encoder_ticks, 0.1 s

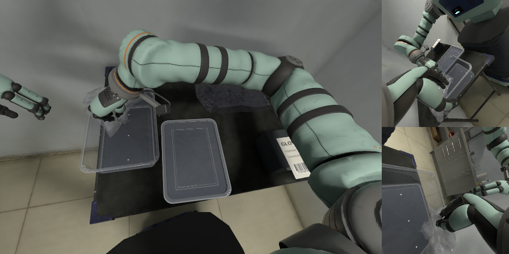R joints 86 41 -58 112 94 -72 0, 484 51 110, 33 6 -94, -17 99 0, 1, tips 13 29 105, 18 42 105, 3 42 105. L joints 94 80 -65 105 157 -87 -36, 483 192 173, 0 0 -100, 26 96 0, 36, tips 13 -15 104, 17 -64 105, 4 -64 105. Torso joints 126. Base. Head -20 44. Camera 218 -27 462, 44 -25 -86, -33 -94 10
3028,2518,1391,3323,3121,1232,2051,1,13,29,105,18,42,105,3,42,105,3114,2958,1308,3245,3831,1055,1636,36,13,-15,104,17,-64,105,4,-64,105,126,0,0,2048,1821,2548

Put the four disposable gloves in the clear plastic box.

3025,2528,1369,3371,3084,1219,2187,0,13,36,103,18,40,104,3,41,105,3114,2958,1308,3245,3831,1055,1636,36,13,-14,105,17,-64,105,3,-64,105,126,0,0,2048,1821,2548
